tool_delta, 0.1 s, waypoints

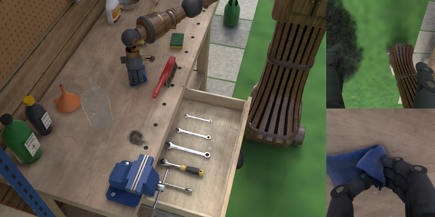R -180 1164 1116, 1 100 -5, 4 -5 -100, 8, tips 0 -14 141, 23 9 144, 0 12 145, -23 9 144. L 860 896 853, 0 100 0, -95 0 32, 126, tips 0 76 145, 23 -74 147, 0 -74 147, -23 -74 147. Camera 1350, -4 78 62, 100 5 0

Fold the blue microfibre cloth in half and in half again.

R500504500498499500503t500495503i500501501m500498501r500501501 L500500500
